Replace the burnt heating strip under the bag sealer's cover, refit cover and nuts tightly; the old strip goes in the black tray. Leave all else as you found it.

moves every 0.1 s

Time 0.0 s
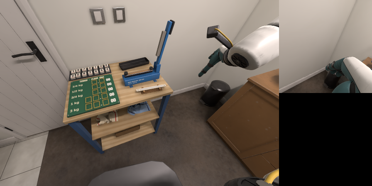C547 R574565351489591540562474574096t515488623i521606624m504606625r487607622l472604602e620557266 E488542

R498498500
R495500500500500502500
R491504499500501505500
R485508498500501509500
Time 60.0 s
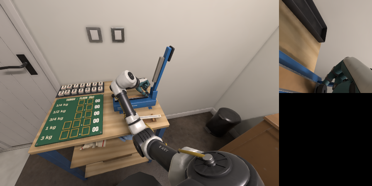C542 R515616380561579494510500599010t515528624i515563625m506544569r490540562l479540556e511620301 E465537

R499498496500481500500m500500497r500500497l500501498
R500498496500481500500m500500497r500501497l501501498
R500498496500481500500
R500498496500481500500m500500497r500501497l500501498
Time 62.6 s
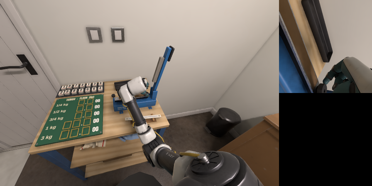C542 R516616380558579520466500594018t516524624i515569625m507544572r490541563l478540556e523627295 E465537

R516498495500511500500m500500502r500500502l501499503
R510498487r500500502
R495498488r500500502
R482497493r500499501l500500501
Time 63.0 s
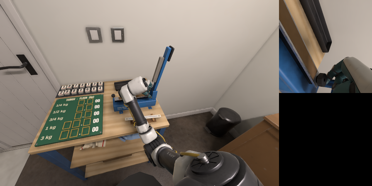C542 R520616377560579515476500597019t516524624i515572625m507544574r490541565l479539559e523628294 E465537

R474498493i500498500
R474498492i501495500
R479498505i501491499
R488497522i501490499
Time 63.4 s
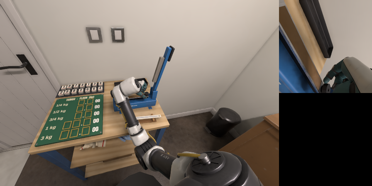C542 R511616376560579514476500597019t516524624i515571626m507544574r490540566l479539560e514626292 E465537

R504498522i500498499
R518499511i500501500
R524498505t499500500
R525499506t495503500
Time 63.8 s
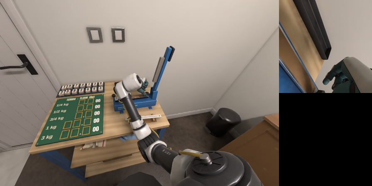C541 R515615383560579514476501597024t519517625i515569625m507544574r490540566l479539560e519625298 E465537

R521500493t494508499
R512499476t496509499
R495498474t500504500
R482497486t501500500
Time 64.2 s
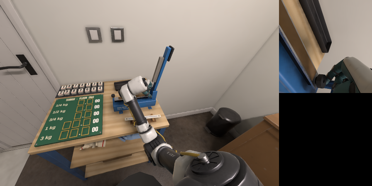C542 R520616377559579515476500597017t513526624i515570625m507544574r490540566l479539560e523628294 E465537

R475497492
R474498492
R479498505t500499500i501491499
R488498522i501491499
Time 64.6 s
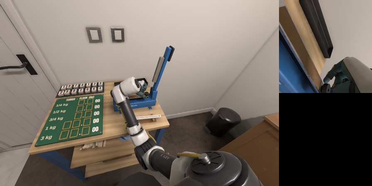C542 R511616376560579515476500597018t515525624i515571625m507544574r490540566l479539560e514626292 E465537

R504498523i500498500
R518499511
R524498505i500502500
R526499506i500501500
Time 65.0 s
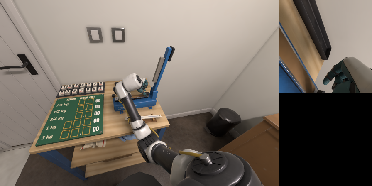C541 R515615383560579514476501597024t519517625i515569625m507544574r490540566l479539560e519625298 E465537

R522500493t495508499
R512499476t497509499
R495498475t500503500
R481497486
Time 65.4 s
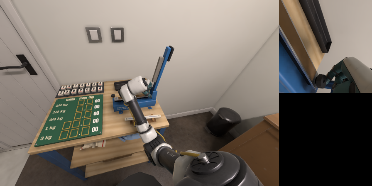C542 R519616377559579515476500597017t514525624i515570625m507544574r490540566l479539560e523628294 E465537

R475497492t501499500
R475498492
R480498505i501491499
R488498522t500499500i501491499
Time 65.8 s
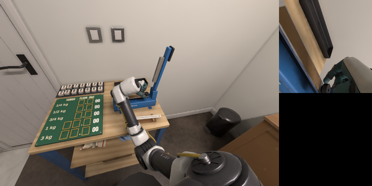C542 R512616375560579515476500597019t515525624i515573626m507544574r490540566l479539560e514626292 E465537

R504498523i500498500
R518499511i500501500
R524498505
R526499505
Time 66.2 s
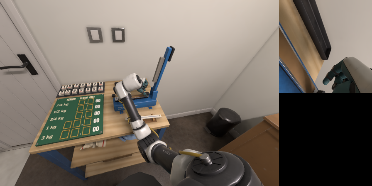C541 R515615383560579514476501597024t519517625i515569625m507544574r490540566l479539560e519625298 E465537

R521500493t495508499
R512499476t497509499
R495498475t499503500
R482497485t501500500
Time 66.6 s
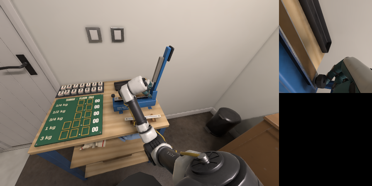C542 R519616377559579515476500597017t514525624i515570625m507544574r490540566l479539560e523628294 E465537

R475497492
R475497492
R479498506i501491499
R488498522i501491499
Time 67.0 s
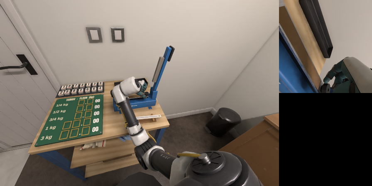C542 R511615376560579515476500597018t515524624i515571625m507544574r490540566l479539560e514626292 E465537

R504498523i500497500
R518498511i500501500
R524498505
R526500505t495503500
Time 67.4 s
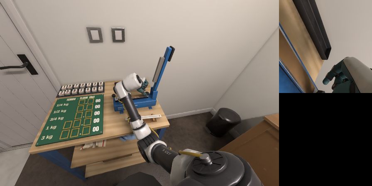C541 R515615383560579514476501597024t519517625i515569625m507544574r490540566l479539560e519624299 E465537

R522500493t494508500
R512499476t496509499
R495498475t499503500
R481497486t501500500
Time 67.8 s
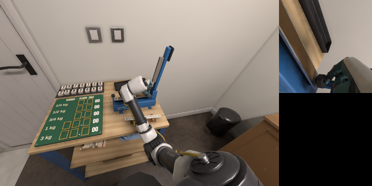C542 R520616378559579515476500597017t514525624i515570625m507544574r490540566l479539560e523627294 E465537

R475497492t501499500
R475498492t501499500i501494500
R480498505i501491499
R488498522i501491499
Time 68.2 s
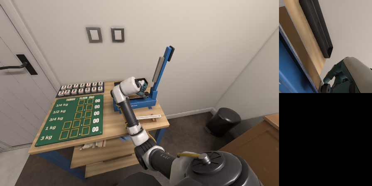C542 R511615376560579515476500597018t515525624i515571626m507544574r490540566l479539560e514626292 E465537

R504498523i500498500
R518499512i500501500
R524498505
R526499505
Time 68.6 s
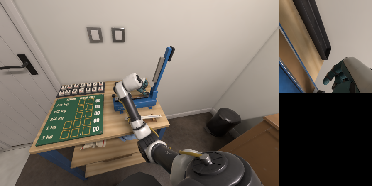C541 R515615383560579514476501597024t519517625i515569625m507544574r490540566l479539560e519624299 E465537

R521500493t495508499
R512499476t497509499
R496498475t499503499
R483497487t501500500
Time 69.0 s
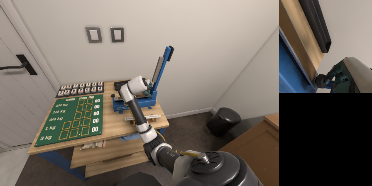C542 R520616378559579515476500597017t514525624i515569625m507544574r490540566l479539560e523627294 E465537

R484497497
hold
R497498498i501493499
Ri501492499
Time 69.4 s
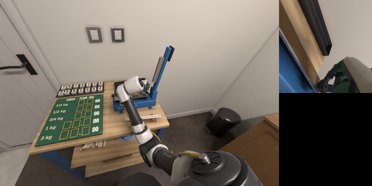C542 R516615377560579515476500597020t515524624i514575626m507544574r490540566l479539560e519627294 E465537

Ri501491499
Ri502490499
R497498496i502489498
R490498492i502488498
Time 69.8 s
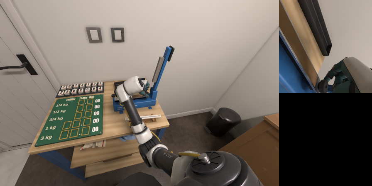C542 R516615377560579515476500597020t515524624i515575626m507544574r490540566l479539560e518627294 E465537

R483498492i502487498
R482498507i502485498
R489498522i501488498
R505498521i499501500
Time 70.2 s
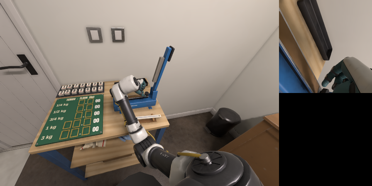C542 R510615380560579515476500597014t515524624i516561624m507544574r490540566l479539560e513625295 E465537

R519499510i499507501
R525498506t499500500i499508501
R526500505
R520500491t495508499
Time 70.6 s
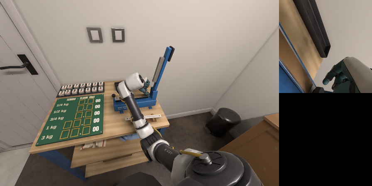C541 R517615383560579514476501597024t517517625i515568625m507544574r490540566l479539560e522625300 E465537

R510499475t497509499
R493497476t500503500
R481497487t501500500
R475497492
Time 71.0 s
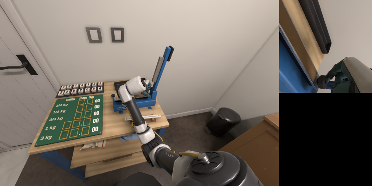C542 R517615377559579515476500597019t514525624i514575626m507544574r490540566l479539560e520627294 E465537

R475498493i501494500
R480498507t500499500i501491499
R489498522i501491499
R506498521i500498500
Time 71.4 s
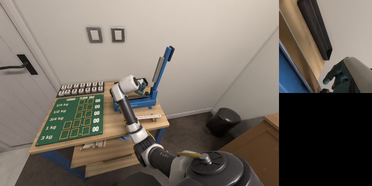C542 R510615378560579515476500597017t515524624i515569625m507544574r490540566l479539560e513625295 E465537

R519499510i500501500
R524498506
R525499505
R521499491t496508499
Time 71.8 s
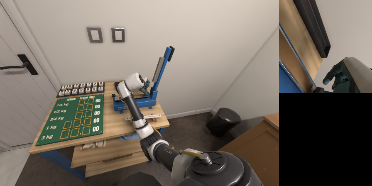C541 R518615384560579514476501597024t516518625i515569625m507544574r490540566l479539560e522625300 E465537

R511499475t497509499
R494498476t500503500
R480497487t501500500
R474497492i500499500
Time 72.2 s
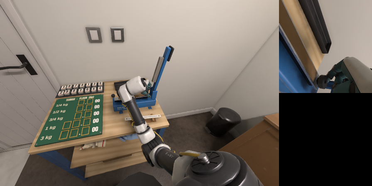C542 R519615377560579515476500597018t514525624i515573626m507544574r490540566l479539560e520627294 E465537

R475498493
R480498507i501491499
R489498522i501492499
R505498522i500498500
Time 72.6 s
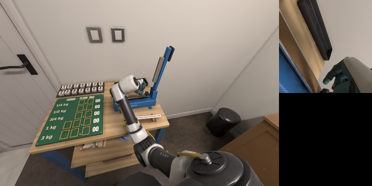C542 R510615380560579515476500597017t515524624i515569625m507544574r490540566l479539560e513625295 E465537

R519499511i500501500
R525498505
R526499504t495503500
R521500491t494508499
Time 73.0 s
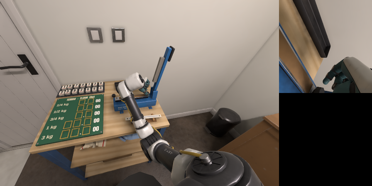C541 R518615384560579514476501597024t517518625i515569625m507544574r490540566l479539560e522625300 E465537

R511499476t496509499
R494498476t499503500
R480497486t501500500
R474497491
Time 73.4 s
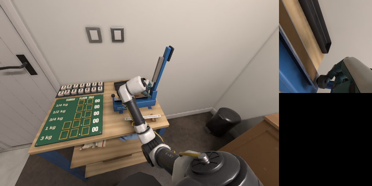C542 R517615377559579515476500597019t514525624i514575626m507544574r490540566l479539560e520627294 E465537

R474498493
R480498508t500499500i501490499
R490498523i501491499
R506498522i500498500
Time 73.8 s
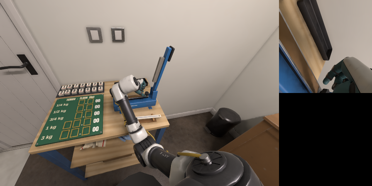C542 R510615380560579515476500597017t515524624i515568625m507544574r490540566l479539560e513625295 E465537

R519499510i500501500
R524498505
R525500505t495504500
R520500491t495509499
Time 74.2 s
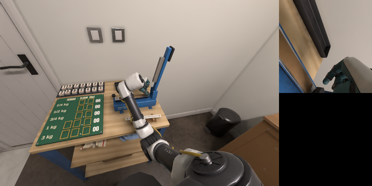C541 R517615383560579514476501597025t518517625i515569625m507544574r490540566l479539560e522625300 E465537

R511499475t497509499
R494497476t500503500
R481496487t501499500
R474497492i500499500
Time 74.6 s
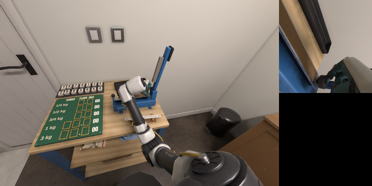C542 R517615377559579515476500597019t514525624i514575626m507544574r490540566l479539560e520627294 E465537

R475498493i501494500
R480498507i501491499
R490498523i501493499
R506498521i500499499
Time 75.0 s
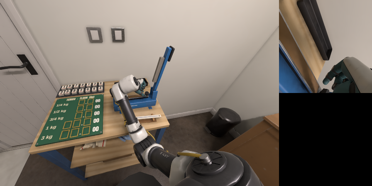C542 R510615380560579515476500597017t515524624i515568625m507544574r490540566l479539560e513625296 E465537

R518499510i500501500
R524498505
R524499505t498506500
R519499491t499509499
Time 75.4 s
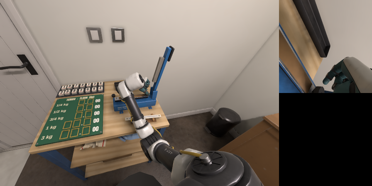C541 R517615383560579514476501597024t515518625i515569625m507544574r490540566l479539560e522624300 E465537

R509499474t500507499
R494497475t500502500
R481497487t500499500
R475498492
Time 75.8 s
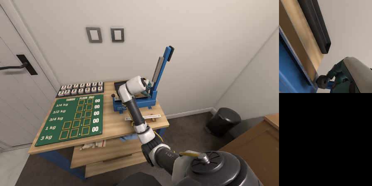C542 R517615377559579515476500597019t515525624i514575626m507544574r490540566l479539560e520627294 E465537

R475499493
R481499508i501492499
R490498524
R506498522i500499500
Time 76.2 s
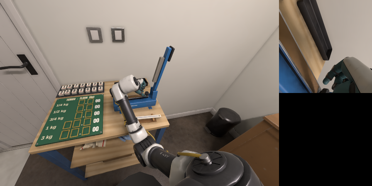C542 R510615380560579515476500597017t515524624i515569625m507544574r490540566l479539560e513625296 E465537

R519499510
R524498505i500501500
R524499507t496505500
R515499499t498509499
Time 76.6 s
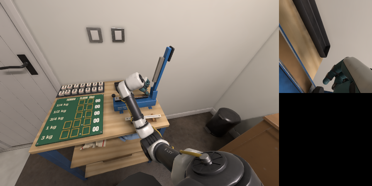C542 R518615384560579514476501597022t514519625i515569625m507544574r490540566l479539560e522624300 E465537

R503499487t500508499
R490498483t501502500
R485497488t501499500
hold
